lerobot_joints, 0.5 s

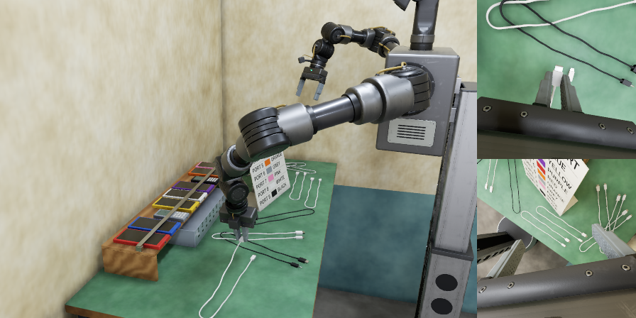R joints 124 68 -109 112 -74 20 83, 485 -395 423, 21 31 -93, 82 -57 0, 110. L joints 78 44 -118 89 -41 4 46, 500 293 76, 1 -31 -95, -100 -3 0, 15. Torso joints 921. Base. Camera 49 1326 732, 39 -86 -33, -91 -41 0
{"right_j1.pos": 123.6, "right_j2.pos": 67.9, "right_j3.pos": -109.4, "right_j4.pos": 112.3, "right_j5.pos": -74.0, "right_j6.pos": 19.8, "right_j7.pos": 83.5, "right_grip.pos": 100, "left_j1.pos": 77.7, "left_j2.pos": 43.7, "left_j3.pos": -117.5, "left_j4.pos": 89.2, "left_j5.pos": -41.0, "left_j6.pos": 4.0, "left_j7.pos": 46.0, "left_grip.pos": 14, "t1.pos": 920.8, "forward.pos": 0.0, "left.pos": 0.0, "turn_left.pos": 0.0}

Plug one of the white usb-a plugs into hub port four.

{"right_j1.pos": 123.6, "right_j2.pos": 67.9, "right_j3.pos": -109.4, "right_j4.pos": 112.3, "right_j5.pos": -74.1, "right_j6.pos": 19.9, "right_j7.pos": 83.4, "right_grip.pos": 100, "left_j1.pos": 74.8, "left_j2.pos": 37.1, "left_j3.pos": -109.1, "left_j4.pos": 90.2, "left_j5.pos": -43.0, "left_j6.pos": -12.7, "left_j7.pos": 90.3, "left_grip.pos": 0, "t1.pos": 920.2, "forward.pos": 0.0, "left.pos": 0.0, "turn_left.pos": 0.0}
